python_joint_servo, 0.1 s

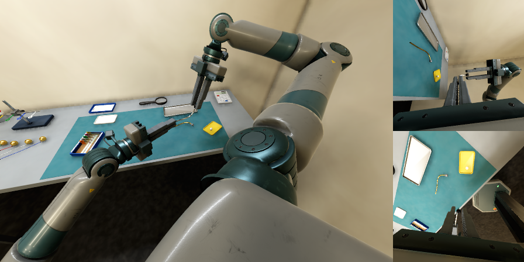R joints 63 105 -44 126 121 -86 -47, 352 -465 213, 14 33 -93, -95 29 -4, 21. L joints 53 1 -70 109 -114 32 -97, 391 -351 177, -14 -99 -9, 1 -9 100, 4. Torso joints 604. Camera 97 -72 529, 38 -59 -71, -84 -54 0
right.servo_j([1.096, 1.829, -0.765, 2.192, 2.109, -1.495, -0.822])
right.gripper.move(0.021)
left.servo_j([0.921, 0.016, -1.221, 1.911, -1.994, 0.559, -1.686])
left.gripper.move(0.004)
torso.move(0.604)

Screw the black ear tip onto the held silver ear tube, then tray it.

right.servo_j([1.167, 1.806, -0.811, 2.194, 2.096, -1.528, -1.434])
left.gripper.move(0.000)
